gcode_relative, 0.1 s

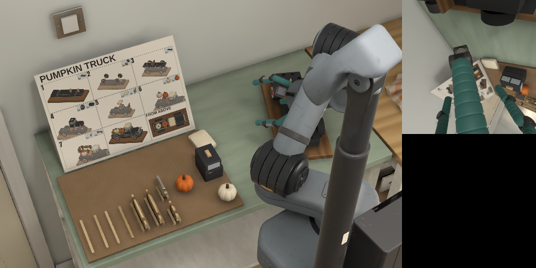R 530 -144 186, 77 21 -60, -58 -15 -80, 114. Base. Camera -516 731 1519, 58 -36 -73, -55 -83 -2

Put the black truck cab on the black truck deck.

G91 G1 X3.6 Y16.2 Z-2.5 A0.1 B0.1 C5.9 S114.0
